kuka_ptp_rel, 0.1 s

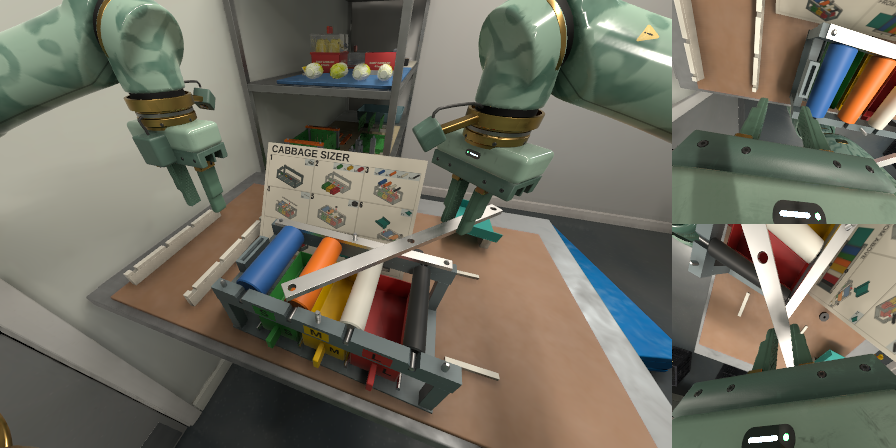R joints 117 19 -78 90 -127 135 69, 499 -63 255, 2 -1 -100, 72 69 1, 19. L joints 135 67 -94 114 -120 138 -5, 420 326 260, -1 0 -100, -4 -100 0, 44. Torso joints 235. Base. Head 18 39. Camera 193 27 460, 74 24 -63, 31 -95 0

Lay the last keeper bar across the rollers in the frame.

R: PTP_REL {A1 -1.85, A2 -1.17, A3 2.13, A4 3.79, A5 -1.43, A6 1.54, A7 10.76}
R: GRIP(0.4)
